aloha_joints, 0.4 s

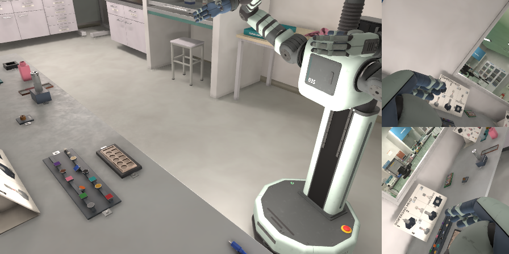R joints 155 69 81 123 73 9 67, 481 -263 471, 76 65 -5, 59 -71 -38, 81, tips 13 -10 103, 18 89 104, 3 90 105, -11 90 102. L joints 152 87 82 131 45 -3 32, 419 214 479, 37 -93 -4, -93 -37 -2, 81, tips 13 10 103, 18 -89 104, 3 -89 105, -11 -90 102. Torso joints 618. Base. Camera 1051 733 670, -39 -76 -52, -89 45 0
[2.648, 1.526, 1.436, 2.280, 0.777, -0.048, 0.551, 1.00, 0.013, 0.010, 0.103, 0.018, -0.089, 0.104, 0.003, -0.089, 0.105, -0.011, -0.090, 0.102, 2.705, 1.212, 1.418, 2.144, 1.267, 0.157, 1.163, 1.00, 0.013, -0.010, 0.103, 0.018, 0.089, 0.104, 0.003, 0.090, 0.105, -0.011, 0.090, 0.102, 0.618, 0.000, 0.000, 0.000]

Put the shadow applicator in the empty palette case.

[2.647, 1.526, 1.436, 2.278, 0.777, -0.048, 0.550, 1.00, 0.013, 0.010, 0.103, 0.018, -0.089, 0.104, 0.003, -0.089, 0.105, -0.011, -0.090, 0.102, 2.705, 1.211, 1.418, 2.143, 1.266, 0.157, 1.162, 1.00, 0.013, -0.010, 0.103, 0.018, 0.089, 0.104, 0.003, 0.090, 0.105, -0.011, 0.090, 0.102, 0.618, 0.100, -0.066, 0.092]
